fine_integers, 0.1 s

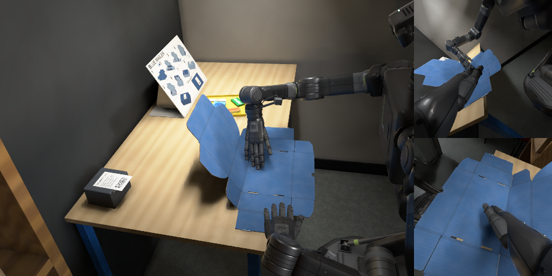R 464 -118 834, -31 -34 -89, 8 92 -38, 30, tips 55 104 74, 26 143 97, 8 154 101, -14 143 100, -39 123 85. L 354 341 855, 3 -29 -96, -9 95 -29, 29, tips 55 -104 75, 27 -144 97, 5 -153 102, -18 -145 98, -40 -123 85. Base. Camera 327 972 1649, 27 -78 -57, -96 -27 -9
46360,-11797,83445,-1948,-27905,5391,2984,5550,10395,7446,2638,14325,9707,819,15432,10109,-1397,14306,10010,-3933,12318,8473,35382,34136,85482,-1467,30837,-4625,2943,5543,-10380,7454,2653,-14350,9684,464,-15295,10193,-1818,-14462,9784,-3987,-12267,8475,0,0,0

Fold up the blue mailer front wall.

46033,-11792,82201,-1920,-27472,6287,2936,5608,10343,7413,2632,14327,9703,271,15333,10108,-1946,14607,9508,-3962,12301,8482,31118,32017,84503,-964,30922,-5071,2925,5569,-10367,7462,2647,-14313,9714,463,-15299,10237,-1820,-14459,9787,-3993,-12266,8473,2,4,-1
